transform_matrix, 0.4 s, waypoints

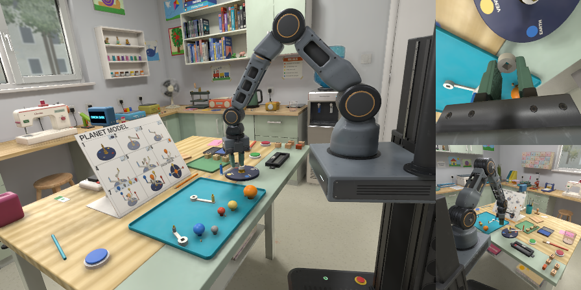R 456 -68 87, 0 1 -100, -93 -37 0, 25. Base. Camera 349 844 437, 18 -94 -28, -98 -17 -8
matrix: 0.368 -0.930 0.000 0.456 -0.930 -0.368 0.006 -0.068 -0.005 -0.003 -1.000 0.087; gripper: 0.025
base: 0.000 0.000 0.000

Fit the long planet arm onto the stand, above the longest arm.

matrix: 0.791 -0.612 -0.001 0.447 -0.612 -0.791 0.004 -0.112 -0.003 -0.003 -1.000 0.108; gripper: 0.000
